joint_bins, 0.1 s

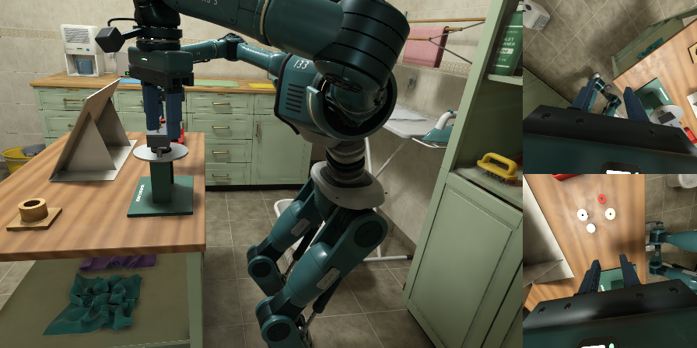R joints 107 53 -109 98 -80 84 -49, 474 -275 168, -1 0 -100, -100 -3 1, 35. L joints 131 61 -111 102 112 -100 78, 422 318 315, 1 0 -100, 62 -79 1, 52. Torso joints 380. Base. Camera 353 859 469, -17 -90 -40, -99 16 6

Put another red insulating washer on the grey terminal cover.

123 135 126 124 124 124 118 81 128 128 128 128 128 128 128 120 128 128 128 128
